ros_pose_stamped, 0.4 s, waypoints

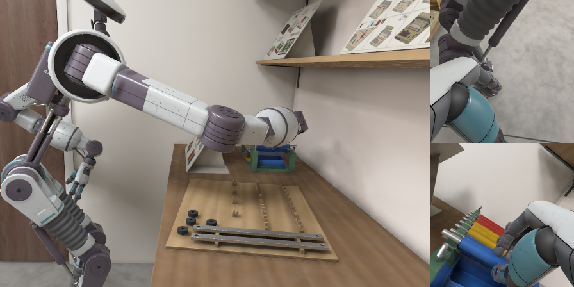R 877 -135 948, 17 47 -87, 30 81 50, 11, tips 22 41 153, 33 73 155, 10 73 154. L -4 355 619, -53 33 -78, -1 92 40, 119, tips 21 14 152, 30 -130 154, 6 -130 154. Base. Camera -14 -1360 1280, 42 88 -23, 91 -42 6
right_pose: {position: {x: 0.8766, y: -0.1346, z: 0.9476}, orientation: {x: 0.170, y: 0.951, z: 0.256, w: 0.046}}
right_gripper: {position: 0.0113}
right_thumb: {thumb_x: 0.0219, thumb_y: 0.0411, thumb_z: 0.1529}
right_index: {index_x: 0.0331, index_y: 0.0729, index_z: 0.1547}
right_middle: {middle_x: 0.0096, middle_y: 0.0727, middle_z: 0.1542}
left_pose: {position: {x: -0.0038, y: 0.3548, z: 0.6192}, orientation: {x: 0.061, y: -0.942, z: -0.192, w: 0.268}}
left_gripper: {position: 0.1190}
left_thumb: {thumb_x: 0.0214, thumb_y: 0.0135, thumb_z: 0.1519}
left_index: {index_x: 0.0299, index_y: -0.1296, index_z: 0.1536}
left_middle: {middle_x: 0.0058, middle_y: -0.1301, middle_z: 0.1545}
base: {forward: 0.0000, left: 0.0000, turn_left: 0.000}

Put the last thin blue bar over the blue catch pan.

right_pose: {position: {x: 0.8759, y: -0.1333, z: 0.9312}, orientation: {x: 0.167, y: 0.951, z: 0.257, w: 0.041}}
right_gripper: {position: 0.0000}
right_thumb: {thumb_x: 0.0237, thumb_y: 0.0596, thumb_z: 0.1465}
right_index: {index_x: 0.0318, index_y: 0.0646, index_z: 0.1521}
right_middle: {middle_x: 0.0087, middle_y: 0.0635, middle_z: 0.1503}
left_pose: {position: {x: -0.0039, y: 0.3548, z: 0.6192}, orientation: {x: 0.061, y: -0.942, z: -0.192, w: 0.268}}
base: {forward: 0.0000, left: -0.0001, turn_left: 0.000}
